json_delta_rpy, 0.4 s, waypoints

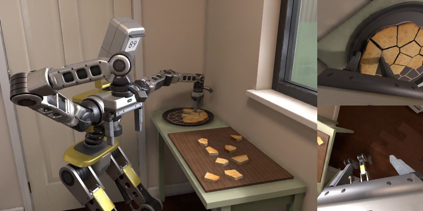R 358 -345 317, 0 0 -100, -13 -99 0, 110. L 164 764 34, 0 -8 -100, -4 -100 8, 54. Base. Camera 815 -973 650, -46 84 -31, 88 47 -2

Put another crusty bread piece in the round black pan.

{"right": {"position": {"x": 0.0, "y": 0.2, "z": 0.0}, "rotation": {"roll": 0.2, "pitch": -0.2, "yaw": 0.9}}, "left": {"position": {"x": 0.3, "y": 0.0, "z": -6.1}, "rotation": {"roll": -0.5, "pitch": 0.0, "yaw": -0.4}, "grip": 0.47}, "base": {"forward": -0.4, "left": 0.0, "turn_left": 0.0}}
